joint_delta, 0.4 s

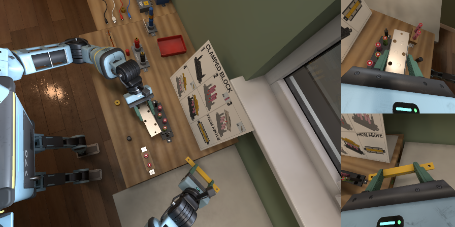R joints 98 41 -74 75 -101 45 -1, 722 -226 142, 63 41 -66, 54 -84 0, 79. L joints 74 32 -45 101 -102 72 -23, 543 70 127, 21 -69 -69, -96 -29 0, 49. Torso joints 445. Base. Camera 517 -154 919, 16 25 -95, 97 -21 11

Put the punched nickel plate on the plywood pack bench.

R500500500500500500500490 L391546481586419422548490 B500500500
